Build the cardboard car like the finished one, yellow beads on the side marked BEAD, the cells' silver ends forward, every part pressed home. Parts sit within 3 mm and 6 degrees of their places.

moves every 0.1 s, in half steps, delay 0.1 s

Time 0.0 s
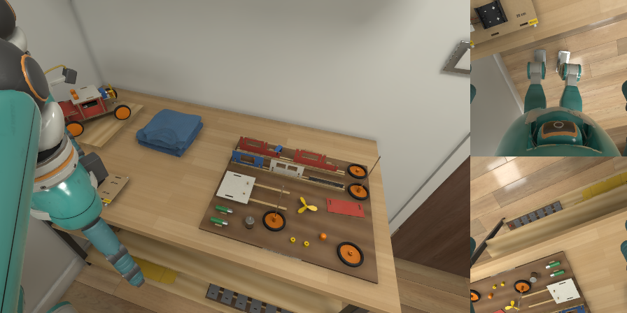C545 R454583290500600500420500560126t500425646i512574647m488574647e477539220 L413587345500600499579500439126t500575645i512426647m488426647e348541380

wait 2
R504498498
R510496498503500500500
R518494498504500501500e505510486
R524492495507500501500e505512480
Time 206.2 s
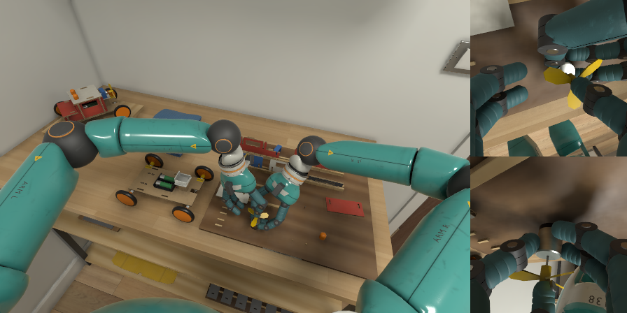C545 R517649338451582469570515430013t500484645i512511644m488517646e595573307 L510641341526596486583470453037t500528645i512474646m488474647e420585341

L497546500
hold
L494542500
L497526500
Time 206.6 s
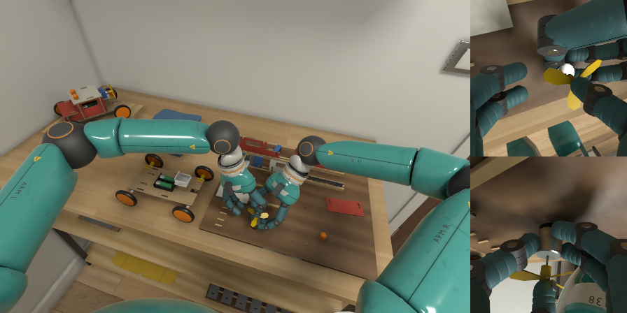C545 R517649338451582469570515430013t500484645i512511644m488517646e595573307 L510642341528595486583469453037t500528645i512474646m488474647e420585341

L499508499t500498503
L501488499
L503472497
L503474497t500498500
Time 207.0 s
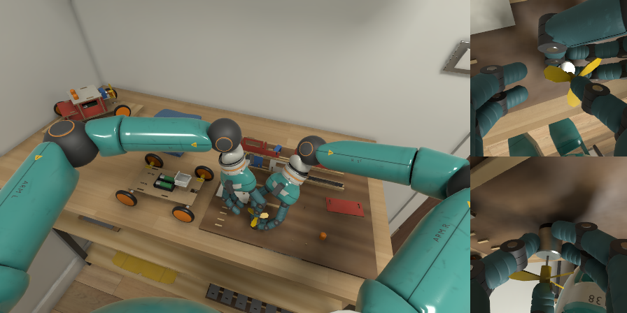C545 R517649338451581469570515430013t500484645i512510644m488517646e595573307 L510640341525596486584472453037t500528647i512474646m488474647e421584341

Lt500500498
Lt500501498
hold
L499496501
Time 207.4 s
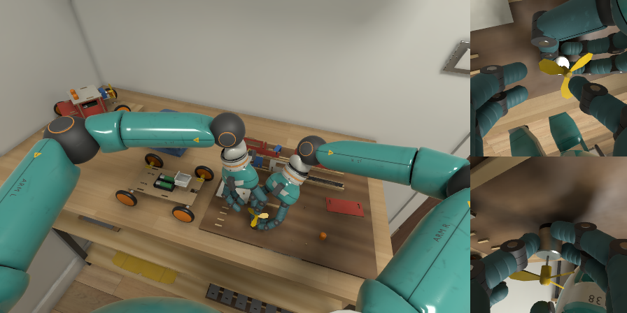C545 R517649338451581469570515430012t500484645i512510644m488517646e595573307 L510637341523596487584473453036t500527646i512474646m488474647e422581341

L497470503500498500500
L489444506497494500500t500504500i500496500m500496500
L459450514493478502500t500512500i500488500m500487500
R499498499i500498500m500485495 L429472521490462502500t500520500i500480500m500480500
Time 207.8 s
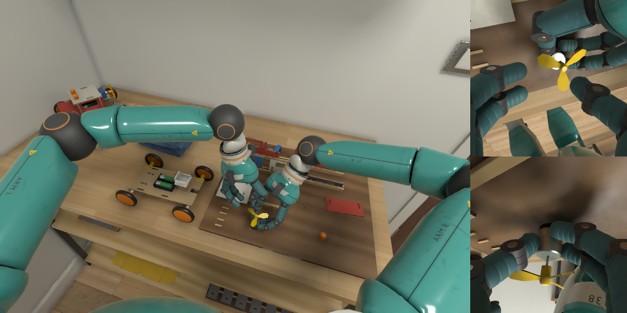C545 R517649338451581469570515430012t500484645i512509644m488517646e595573307 L509631342523596487585473455038t500528646i512473646m488473647e421578340

R496478502501496501500 L408486529487450502500t500525500i500475500m500475500
R492456503507492501500t500510496i500499500m500486495 L399488532485446502500t500526500i500473500m500473500
R482444508520482502500t500506498i500502501m500488496e500486494 L398488531483444503500t500522499i500477499m500477499e403488478
R471446511531472504500m500490497e490470499 L398490531483444503500i500486499m500486499
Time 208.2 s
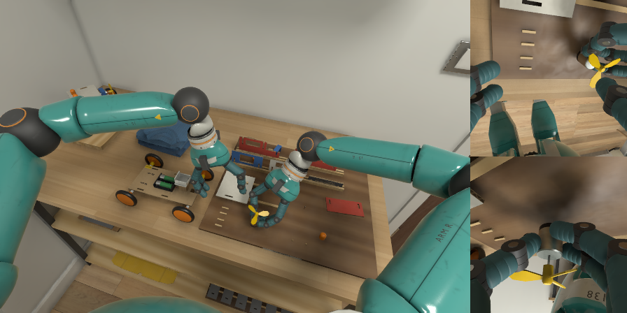C545 R516644338452582469572517432011t500485645i512509644m488518647e595572306 L491626348526595487595472488092t500555646i512446647m488446647e403576339

R464448513538466506500t500505498i500503501m500489496e487468502 L399488532483444503500
R459450514541464506500t500505498 L398488531485444502500i500498500
R461458516541462506500t500504498m500490496 L398490531486444503500
R461462516540462507500t500502499i500502500m500493497 L399490532485444505500
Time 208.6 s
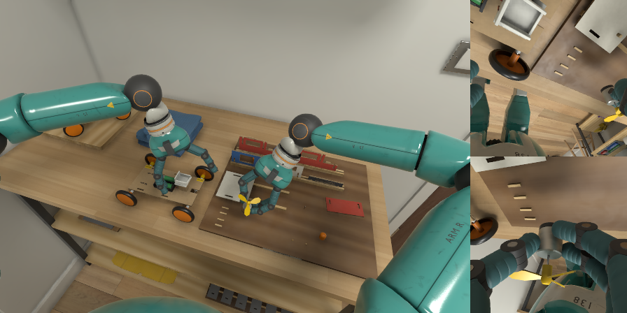C545 R509633341455587481584535458013t500484645i512511645m488517647e593566306 L469623354530594487591475532119t500568645i512432646m488433646e383574332

R459470514540464507500t500503499i500501500m500492497 L399488532485446505500
R462478514541464506500t500505499 L399488532485446502500
R462486514543462507500t500506498 L399488532485444502500
R461494516543462507500i500499500e490496507 L399488532485444505500
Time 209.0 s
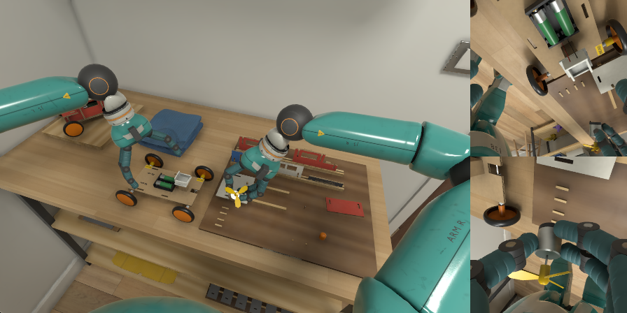C545 R501626345454589495589546496015t500483645i512513645m488517646e591564308 L446620361533594490570483569120t500569645i512432646m488432646e368573322

R461498516541464506500 L399488532485444505500e462490459
R464498516541464506500 L399488532486444503500e466488460
R462500514541464506500 L398488531486444503500
R462502514541462506500 L405490529486450503500
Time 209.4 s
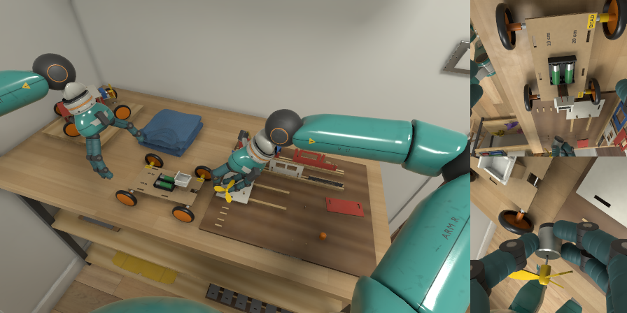C545 R492625349449585509582545535014t500483645i512512645m488517646e589564310 L424618368534594493535494594120t500569645i512432646m488432646e359571313

R462502517540462507500 L441494519490468502500
R462502517540464507500
R464502516543464507500 L500502500
R464502516543464507500
